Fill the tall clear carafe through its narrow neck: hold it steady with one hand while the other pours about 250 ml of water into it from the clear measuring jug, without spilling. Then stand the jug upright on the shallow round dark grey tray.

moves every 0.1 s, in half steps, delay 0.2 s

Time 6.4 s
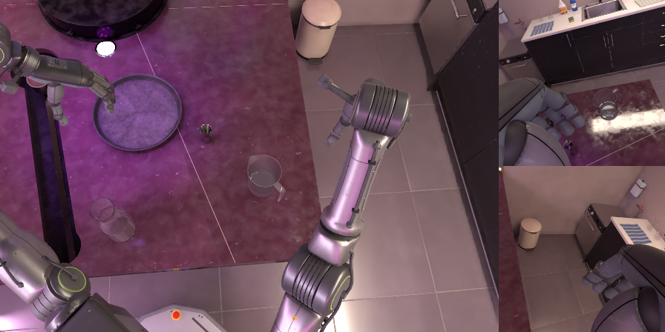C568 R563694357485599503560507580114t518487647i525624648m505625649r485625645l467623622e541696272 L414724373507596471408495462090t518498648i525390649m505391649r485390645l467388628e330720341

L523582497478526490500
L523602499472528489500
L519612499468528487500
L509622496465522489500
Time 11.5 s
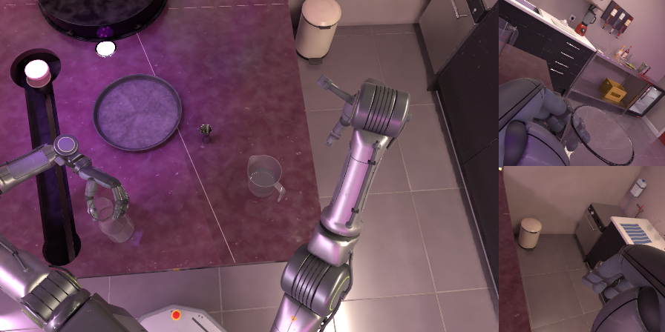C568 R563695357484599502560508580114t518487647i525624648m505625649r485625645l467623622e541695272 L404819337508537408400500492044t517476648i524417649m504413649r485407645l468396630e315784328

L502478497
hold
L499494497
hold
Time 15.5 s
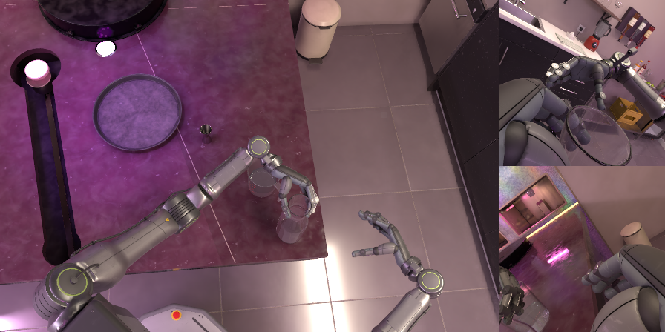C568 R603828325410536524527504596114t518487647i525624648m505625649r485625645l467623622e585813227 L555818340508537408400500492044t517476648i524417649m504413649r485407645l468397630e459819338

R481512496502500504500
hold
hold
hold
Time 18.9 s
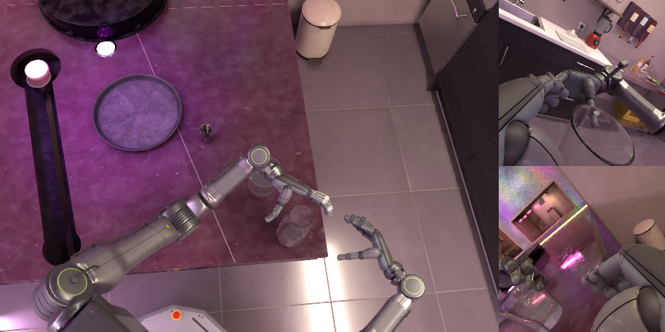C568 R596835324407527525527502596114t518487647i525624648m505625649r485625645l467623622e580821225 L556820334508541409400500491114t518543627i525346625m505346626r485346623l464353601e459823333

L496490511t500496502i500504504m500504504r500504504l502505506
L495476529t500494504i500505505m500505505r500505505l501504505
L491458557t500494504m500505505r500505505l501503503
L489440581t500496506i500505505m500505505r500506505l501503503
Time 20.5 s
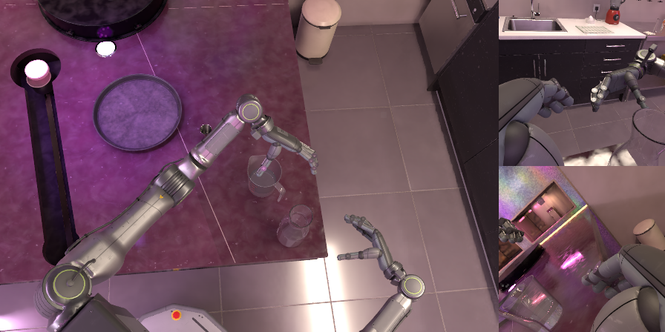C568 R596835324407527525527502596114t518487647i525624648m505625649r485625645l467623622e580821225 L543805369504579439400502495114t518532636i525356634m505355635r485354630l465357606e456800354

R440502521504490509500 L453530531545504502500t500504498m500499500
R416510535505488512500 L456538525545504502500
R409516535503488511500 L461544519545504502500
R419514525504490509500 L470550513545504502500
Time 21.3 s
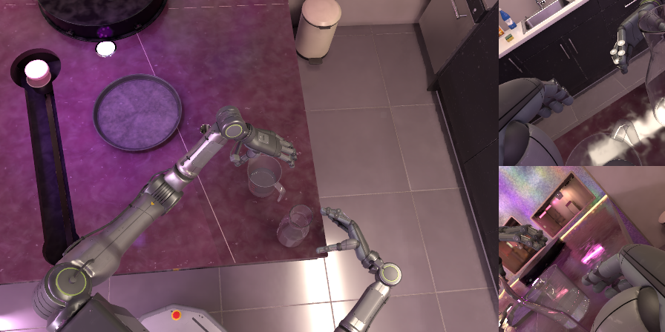C568 R577837331403517517517500598114t518487647i525624648m505625649r485625645l467623622e571827231 L529820381501600491400501499114t518535634i525355634m505355635r485354630l466359608e446815350

hold
hold
L497498498
hold
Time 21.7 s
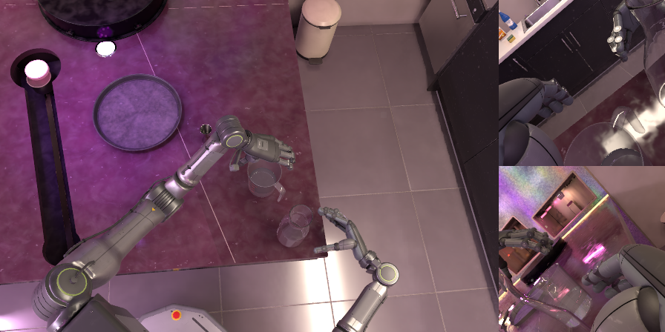C568 R576838331403517517517500598114t518487647i525624648m505625649r485625645l467623622e570828231 L528823382500600500400500500114t518535634i525355634m505355635r485354630l466359608e446818347

hold
hold
R500498496 L501500498
L501500498501500498500
hold
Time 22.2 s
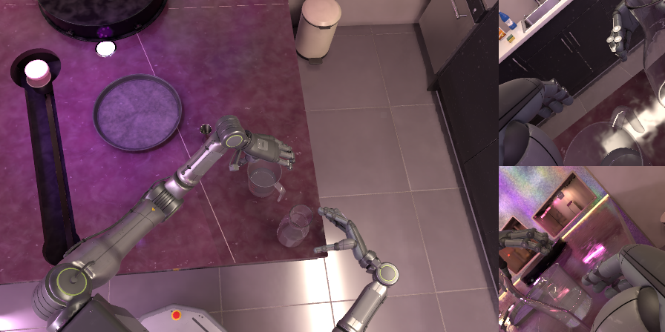C568 R576838331403517517517500598114t518487647i525624648m505625649r485625645l467623622e570828231 L528823382500600500400500500114t518535634i525355634m505355635r485354630l466359608e446818347

hold
R494498499 L498500496i500501501l501501501
R476506502t500503501i500496501m500496500r500496500l500497501 L498520499t500496502i500505504m500503503r500503503l501505504
R455514507t500505501i500495501m500495500r500495500l500497502 L498544499t500495503i500506505m500504504r500504504l501505505
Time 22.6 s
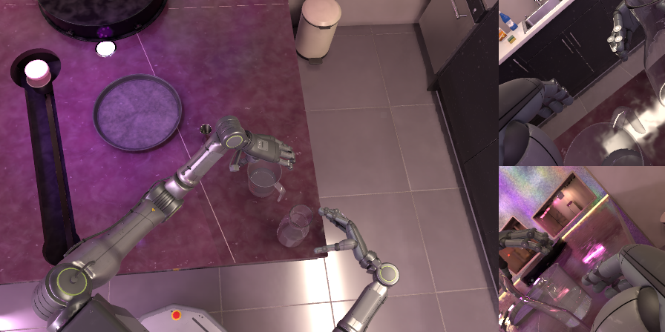C568 R576838331403517517517500598114t518487647i525624648m505625649r485625645l467623622e570828230 L528824382500600501400500500114t518535634i525355634m505355635r485354630l466359608e446819347

R434522511m500495500r500495500 L498566499i500506504m500505504r500505504l500505504
R423524514t500503501i500498500m500499500l500498501 L498574499500498500500i500506504m500505504r500505504l500504503
R419528514t500508502i500495501m500497500 L498566499t500499500i500506504m500505504r500505504l500504503
R421526513t500501500i500500499m500499500 L498550499t500498501m500505504r500505504l500503503
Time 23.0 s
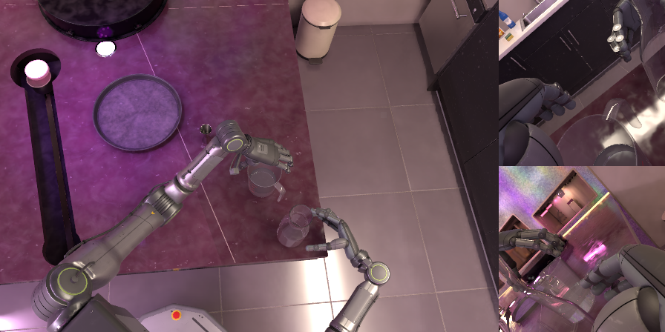C568 R568841332403517517517500598109t518492648i525619649m505620649r485620645l467620624e566832230 L528832382500600500400500500114t518530637i525361639m505359639r485358634l467365614e445822345

R434522511i500501499 L498528499500500500500t500496502i500505503m500505503r500506504l500503503
R450516506i500503499l501499501 Lt500495503i500505504m500506504r500506504l500505503
R471508502t500498499i500501500 L498502499t500495503i500501500m500505503r500506503l500505503
R487502499l500500501 Lt500495503i500502500m500505503r500506503l500504503
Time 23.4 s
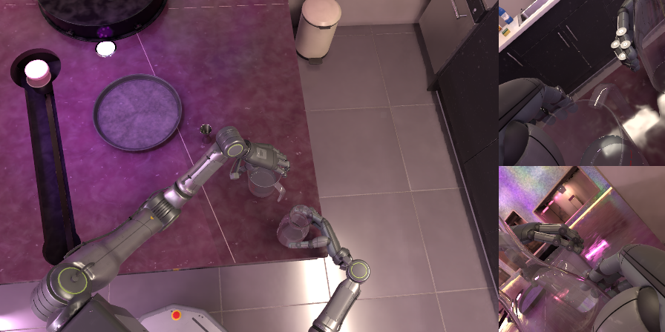C568 R556845335403517517517500598105t518495649i525617649m505618649r485620645l467618625e556839230 L528840382500600500400500499114t518527639i525366643m505365643r485364639l467368617e444827341

Rl500501500 Lm500506503r500506503l500505504
Lt500496503m500505503
Lt500496502m500505502r500504502l500505503
Lt500495503m500505501r500504501l500503502
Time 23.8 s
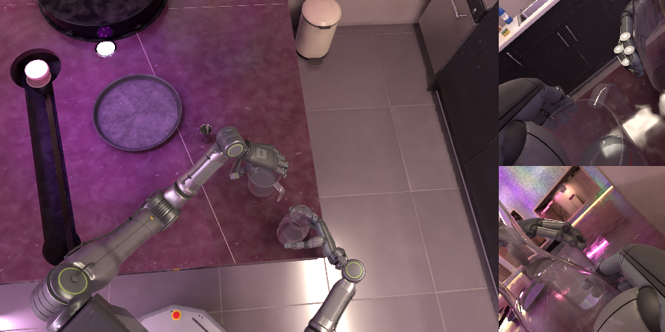C568 R553847335403517517517500598108t518493648i525619649m505618649r485620645l467618625e553841230 L529841382500600500400500499114t518521642i525366643m505371647r485372643l467374621e444827341

Lt500494503m500505500r500504501
R498498499 Lm500500501r500505500l500502501
Lt500495502m500499500r500505500l500503502
Lt500487503i500506502m500504500r500499500l500498499
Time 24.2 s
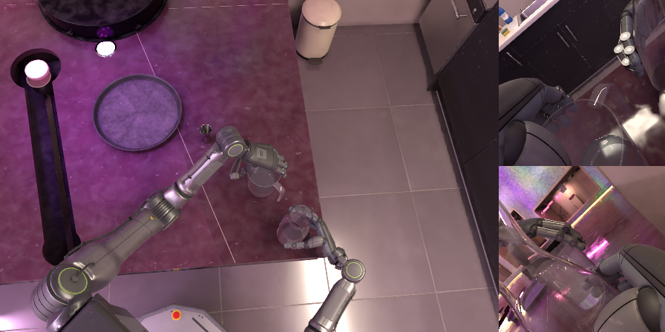C568 R553847335403517517517500598108t518493648i525619649m505618649r485620645l467619625e553841230 L529841382500600500400500499114t518516645i525366643m505376649r485377645l467380624e444827341

Lt501475504i499512504m500509500
Lt501465504i499518505m500513501
Lt500470503i499517505m500514501
Lt500470504i499522507m501519500r500502500l500501501
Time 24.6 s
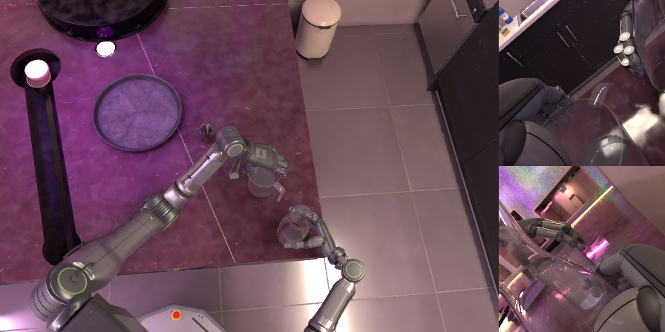C568 R553847335403517517517500598108t518493648i525619649m505618649r485620645l467619625e553841230 L528841382500600500400500499114t518510647i525367643m505376649r485378645l467380624e444827341

Lm501520500r500504500l500503502
L499496497
L499488497m501518501
L499476497
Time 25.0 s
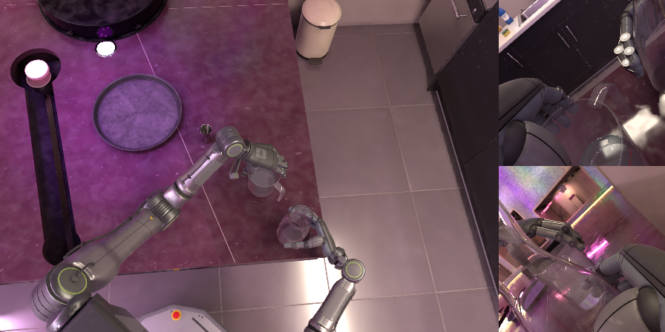C568 R553847335403517517517500598108t518493648i525619649m505618649r485620645l467619625e553841230 L528841382500600500400500499114t518510647i525368644m504377649r485380645l467381624e444827341

L498458499
L499448497
L499456497
hold
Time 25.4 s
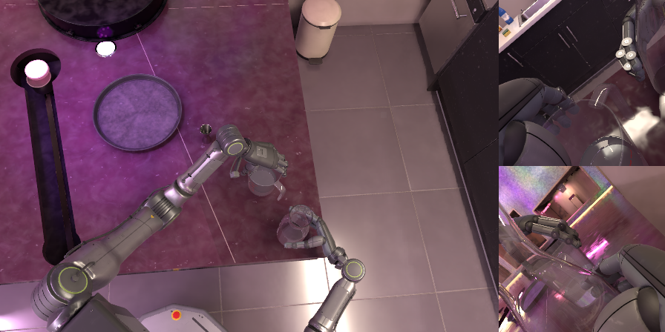C568 R553847335403517517517500598108t518493648i525619649m505618649r485620645l467619625e553841230 L528837382500600500400500499114t518511647i526368644m504377649r485381645l467384626e444826342

hold
hold
Rt500503500i500498500m500498500r500498500l500502499 L487480490498504496500
Rt500506500i500494500m500495500r500495500l500499501 L477464480494510494500
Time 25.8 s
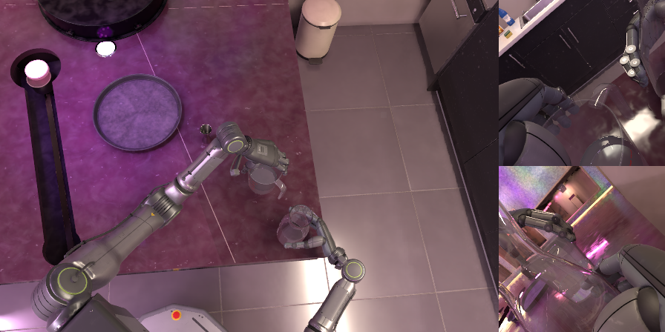C568 R553847335403517517517500598108t518493648i525619649m505618649r485620645l467619625e553841230 L529834382500600500400500499114t518511647i526368644m504377649r485381645l467384626e445823343

Rt500509500i500491500m500491500r500492500l500496502 L464444466490516490500
Rt500506500i500495500m500495500r500490500l500492504 L459430451485520487500
Rt500506500i500495500m500495500r500495500l500496502 L456420436480522486500
Ri500498500m500499500r500495500l500496502 L459416422476524486500
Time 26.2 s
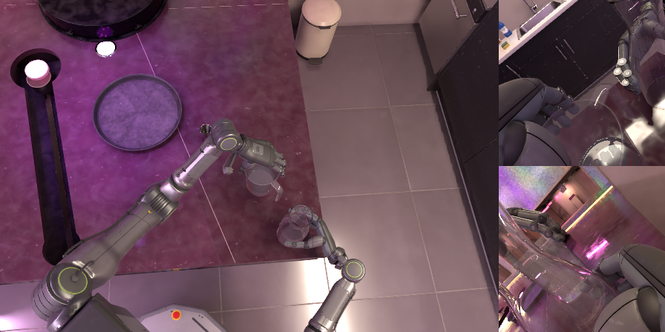C568 R553847335403517517517500598093t518500648i525611649m505612649r485613645l467615626e553841230 L525827378504600496400504506114t518511647i526369644m504377649r485381645l467384626e442823346

R499498497t500513501i500493501m500497500r500498500l500495502 L467416408474526485500
Rt500521501i500490501m500496500r500497500 L477420399471524486500
Ri500491501l500501500 L488426392469524485500
Rt500517500i500493500l500499500 L496432390468522487500i498520506
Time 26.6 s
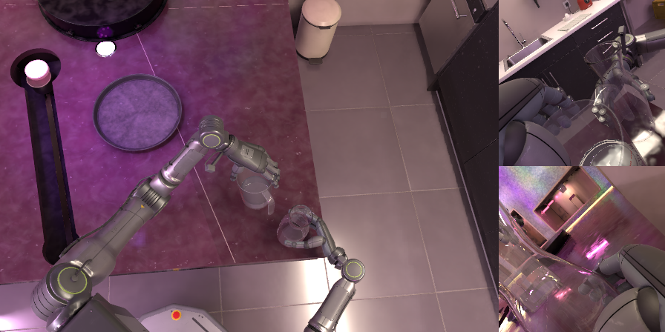C568 R553847335403517517517500598088t518503648i525608649m505609649r485610644l467610628e553841230 L518813364511598482403515519114t518511647i526369644m504377649r485381645l467384626e435821350

L507438387467522486500
Rt500516500l500498501 L517442385464520486500
Ri500494501m500498500l500498501 L530446386461520487500
Rt499514501i500495501m500499500 L543450391460520489500
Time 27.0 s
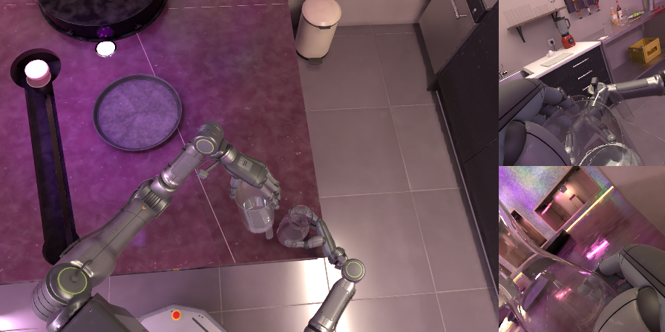C568 R553847335403517517517500598087t519503648i525607649m505609649r485610644l467610628e553841230 L519802343516592463408527528114t518511647i526368644m504377649r485381645l467384626e437822349

Rt499512501i500496501l500499500 L562454399460520489500
L578460411462520490500
Rt499515500i500494500m500498500 L596474428466522490500
R497498498t499519500i500492500m500497500r500497500l500498501 L609488447473522494500
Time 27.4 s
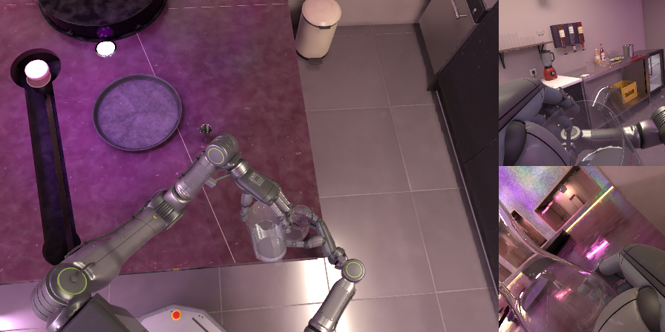C568 R553847335403517517517500598088t519503648i525608649m505609649r485610644l467610628e553841230 L526794326516581444413539531114t517511647i526368644m504377649r485381645l467384626e447824341

Rt499521500 L608508467481520496500
Rt499519500 L601520484488516498500
Rt499517500i500493501l500499500 L576524495495510497500
Rt499515500i500494501m500498500 L550520501499506497500
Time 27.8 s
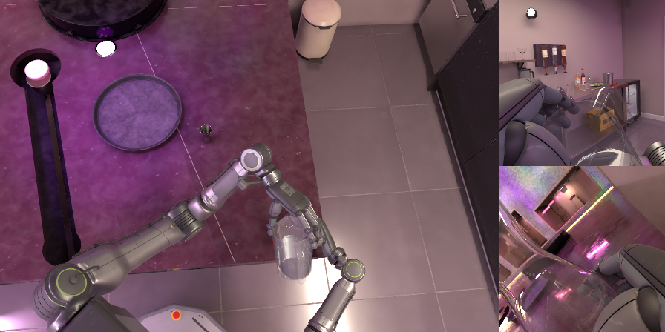C568 R553847335403517517517500598087t519503648i525608649m505609649r485610644l467610629e553841230 L546792314508569428420548536114t517511647i526368644m503377649r485381645l467384626e464821331

Rt499514501 L524510502i497520506m503517501
Ri500495501m500499500l500498501
L497498501498498499500
Rt499517500i499493500m500498500 L496496500
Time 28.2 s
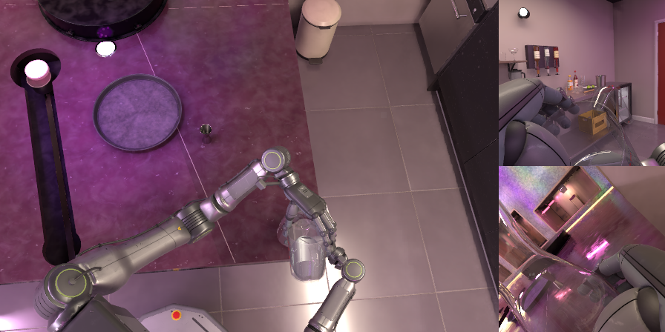C568 R553847335403517517517499598088t519503648i525608650m505609649r485610644l467610629e553841230 L556796314505568427422549539114t517511647i526368644m503377649r485381645l467384626e472815329

Rt499521500i499490500m500496500r500496501l500499500
Rt499523499i499489500
Rt499521500i500490501
Rt499520500i500492501r500497500l500498501
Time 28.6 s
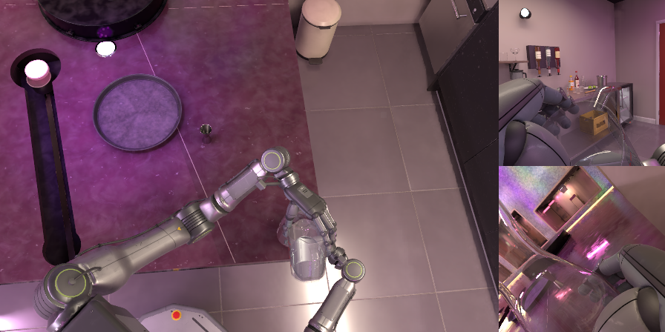C568 R553847335403517517517500598087t519503648i525608649m505609649r485610645l467610628e553841230 L556796314506568427422549539114t517511647i526368644m504377649r485381645l467384626e471815329

R496498500t498518500i500493501m500498500r500498500 L495496501498500499500t502466505i496521506m503517500
Rt498517500i500493500
Rt498516500i500493500l500499500
hold
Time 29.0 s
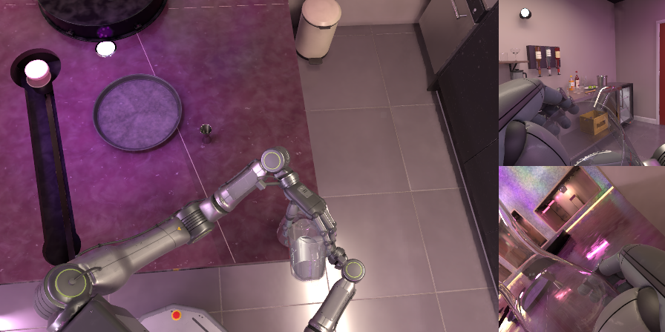C568 R553847335403517517517499598087t519503648i525608650m505609649r485610645l467610629e553841230 L556796314506568427422549539114t517512647i525368644m504377649r485381645l467384626e471815329

Rt498515500i500494500
Ri500495501m500499500
Rt498513501i500496501 L498494499496500500500
Ri500497501l500499501 L501494503491500500500
